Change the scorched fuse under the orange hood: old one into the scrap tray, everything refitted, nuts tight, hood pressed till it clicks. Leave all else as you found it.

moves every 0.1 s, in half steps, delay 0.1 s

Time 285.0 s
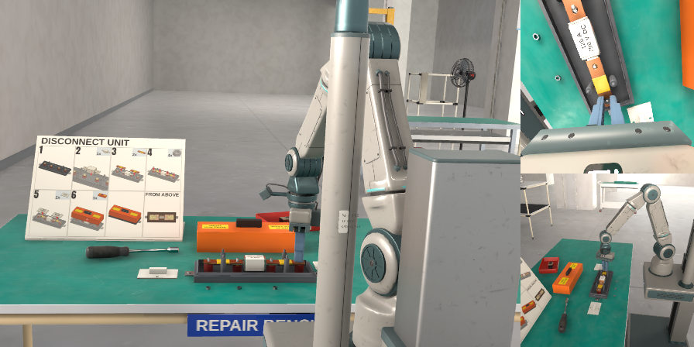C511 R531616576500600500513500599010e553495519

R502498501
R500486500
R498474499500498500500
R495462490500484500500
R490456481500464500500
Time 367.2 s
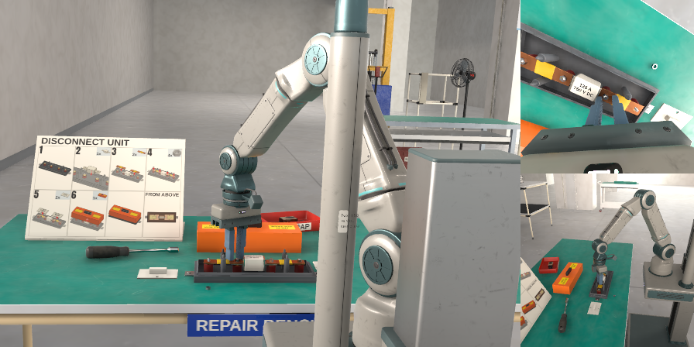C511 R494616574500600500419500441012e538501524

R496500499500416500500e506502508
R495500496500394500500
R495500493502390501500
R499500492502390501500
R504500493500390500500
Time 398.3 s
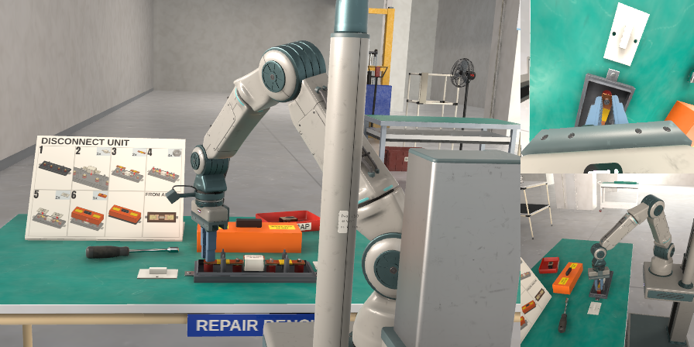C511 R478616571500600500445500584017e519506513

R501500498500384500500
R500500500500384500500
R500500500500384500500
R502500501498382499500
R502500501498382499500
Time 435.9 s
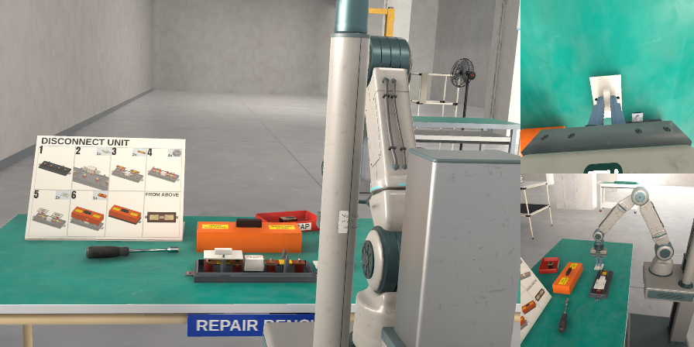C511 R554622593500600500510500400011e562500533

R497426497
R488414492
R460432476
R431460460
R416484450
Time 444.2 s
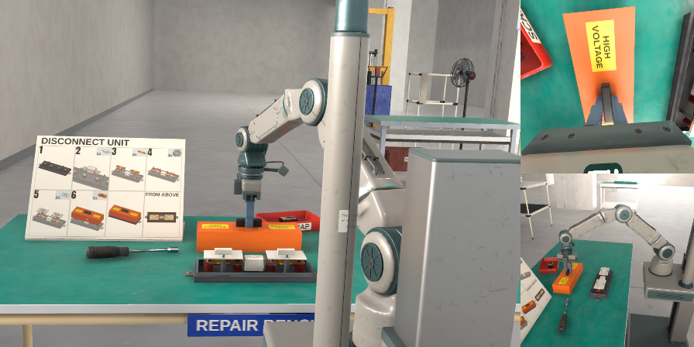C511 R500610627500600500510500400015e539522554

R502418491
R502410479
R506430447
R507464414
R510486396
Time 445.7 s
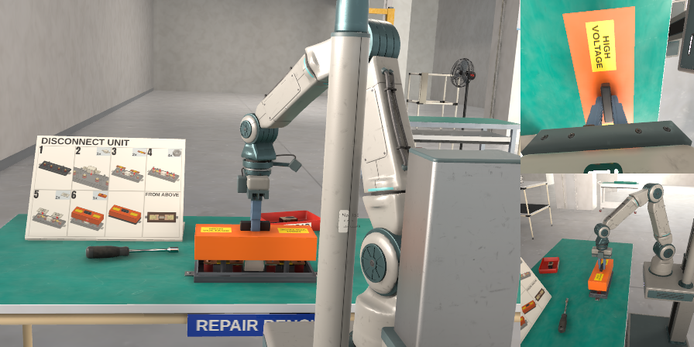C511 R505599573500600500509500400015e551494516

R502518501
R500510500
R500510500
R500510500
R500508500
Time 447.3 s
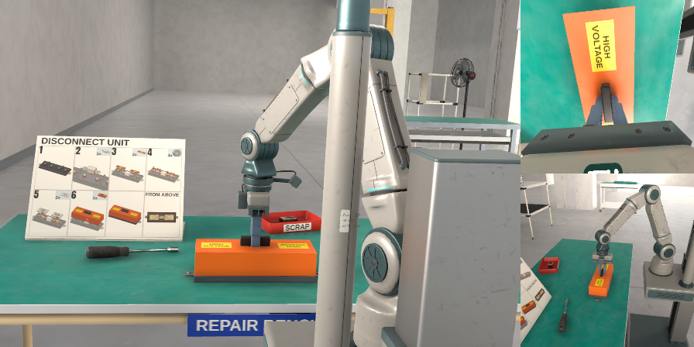C511 R505607573499600501509501400015e549496519

R498504499
R498498499
R498492499
hold
hold
R498494499
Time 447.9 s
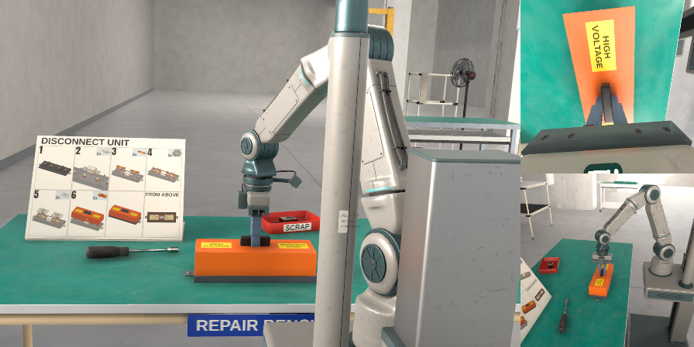C511 R505607573500600500509500400015e549495519

R498496499
hold
R498498499498500499525
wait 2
R500500500500500500500
R500496500
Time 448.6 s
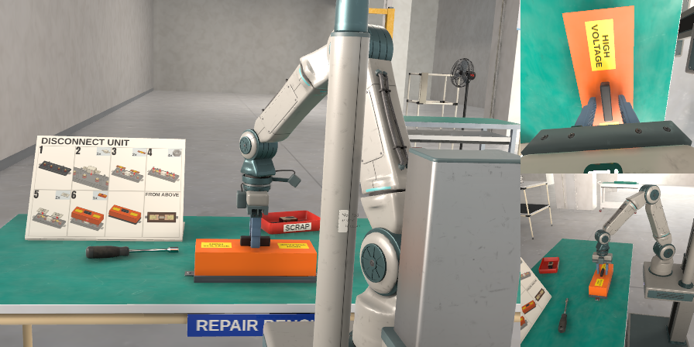C511 R505606573500600500509500400040e549495519

R501478498
R503456500500500500519
R506442492
R513436482
R529434459
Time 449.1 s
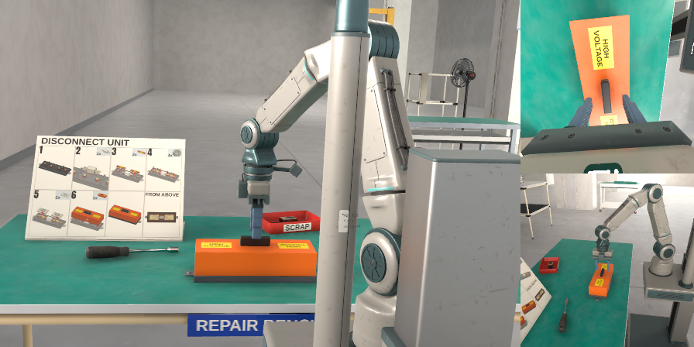C511 R505599573500600500509500400059e552494515

R543432440
R551434431
R550442432
R540458447
R527470462
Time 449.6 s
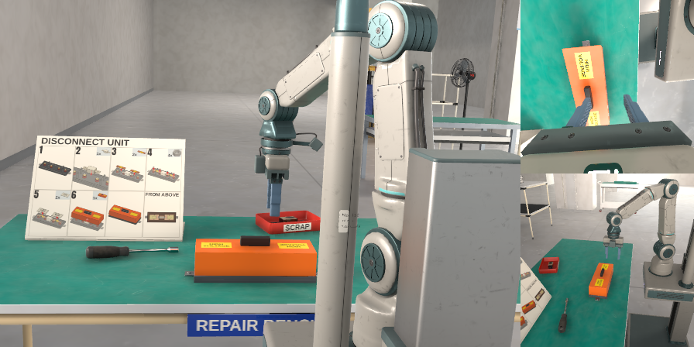C511 R516582558500600500509500400059e562488493

R514486480
hold
hold
R500500500
hold
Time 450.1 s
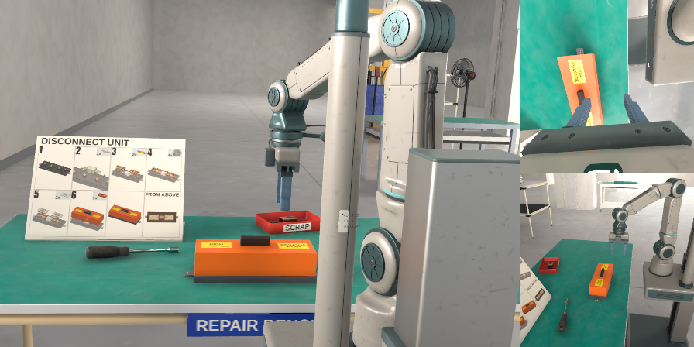C511 R519578553500600500509500400059e566488486

hold
hold
hold
hold
hold
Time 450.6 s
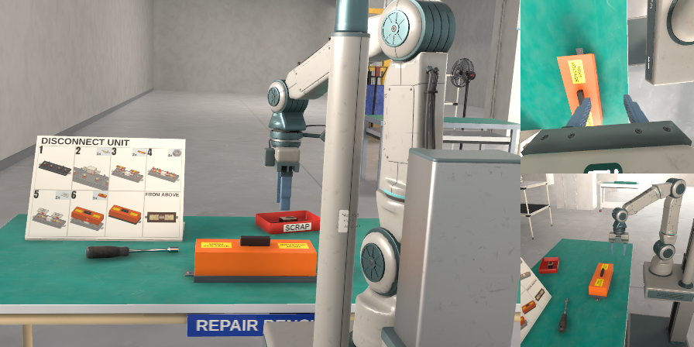C511 R519578553500600500509500400059e566488486

hold
hold
hold
hold
hold
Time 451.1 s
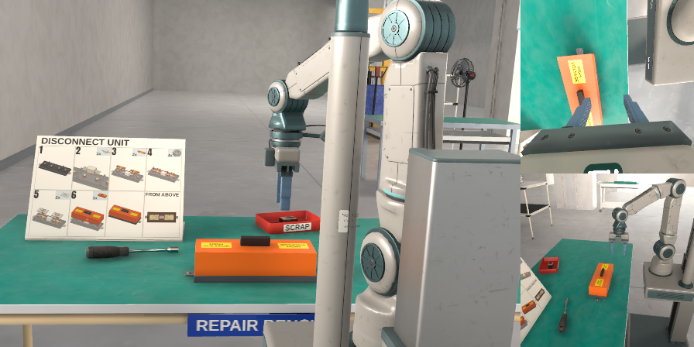C511 R519578553500600500509500400059e566488486

done
